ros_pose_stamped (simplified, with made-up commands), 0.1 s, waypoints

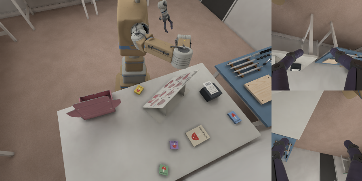R 375 -199 200, 35 35 -87, -70 71 0, 125, tips 0 -71 146, 0 70 147. L 370 233 140, 41 -42 -81, 71 71 -1, 59, tips 0 38 146, 0 -38 146. Base. Camera -45 -950 1023, 4 48 -88, 100 -4 2
right_pose: {position: {x: 0.3752, y: -0.1986, z: 0.2005}, orientation: {x: -0.368, y: 0.893, z: 0.099, w: 0.238}}
right_gripper: {position: 0.1247}
right_thumb: {thumb_x: 0.0000, thumb_y: -0.0712, thumb_z: 0.1456}
right_index: {index_x: 0.0000, index_y: 0.0701, index_z: 0.1466}
left_pose: {position: {x: 0.3701, y: 0.2331, z: 0.1400}, orientation: {x: 0.364, y: 0.878, z: -0.122, w: 0.286}}
left_gripper: {position: 0.0594}
left_thumb: {thumb_x: 0.0000, thumb_y: 0.0384, thumb_z: 0.1458}
left_index: {index_x: 0.0000, index_y: -0.0377, index_z: 0.1464}
base: {forward: 0.0000, left: 0.0000, turn_left: 0.000}

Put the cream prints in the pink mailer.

right_pose: {position: {x: 0.3746, y: -0.1980, z: 0.2009}, orientation: {x: -0.366, y: 0.893, z: 0.103, w: 0.240}}
right_gripper: {position: 0.1246}
right_index: {index_x: 0.0000, index_y: 0.0705, index_z: 0.1464}
left_pose: {position: {x: 0.3699, y: 0.2328, z: 0.1401}, orientation: {x: 0.364, y: 0.878, z: -0.121, w: 0.286}}
left_gripper: {position: 0.0586}
left_index: {index_x: 0.0000, index_y: -0.0372, index_z: 0.1467}
base: {forward: 0.0604, left: -0.0349, turn_left: 0.066}
